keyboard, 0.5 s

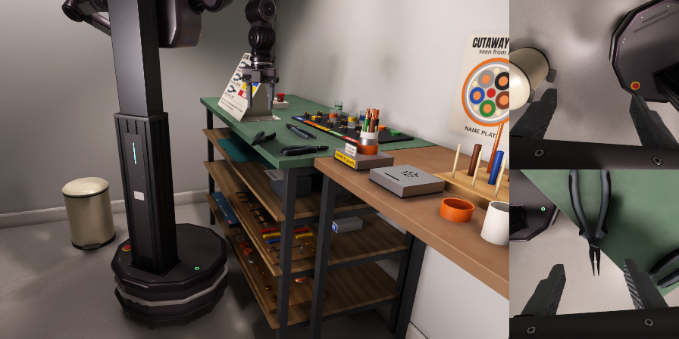R 21 206 1157, 0 100 0, 94 0 -33, 60. L -539 307 1716, 0 100 0, 60 0 -80, 75. Base. Camera 1187, 1 35 94, 100 -2 0

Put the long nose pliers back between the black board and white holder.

R> d8 f67 w21 e1 L> d1
